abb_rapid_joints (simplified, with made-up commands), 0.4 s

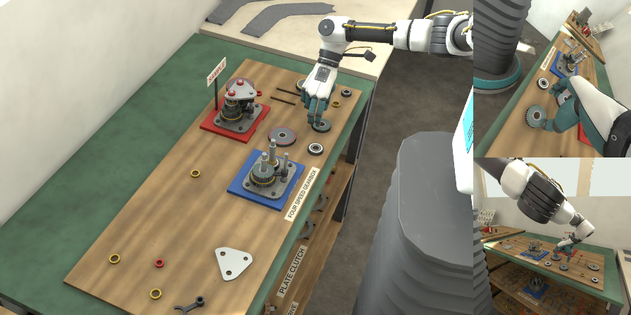R joints -2 56 72 96 -80 -96, 306 -497 74, 0 2 -100, 28 96 2, 59, tips 16 10 124, 24 84 126, 7 84 125, -10 41 66, -22 39 60. Torso joints 440. Camera 301 711 1074, 14 -70 -70, -98 -20 1
MoveAbsJ [-1.7,55.8,72.1,95.9,-80.1,-96.3], v10, fine, tool0;
g_MoveTo 58.7;
Set_thumb [15.5,10.0,124.4];
Set_index [24.2,83.5,125.6];
Set_middle [6.7,83.8,125.0];
Set_ring [-10.2,40.6,66.0];
Set_little [-21.7,38.9,59.5];
Set_torso [439.6];

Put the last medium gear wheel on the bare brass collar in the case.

MoveAbsJ [2.1,53.6,65.3,92.6,-83.9,-102.2], v80, fine, tool0;
Set_thumb [15.6,9.3,124.4];
Set_index [24.1,83.7,125.6];
Set_little [-21.4,38.8,59.6];
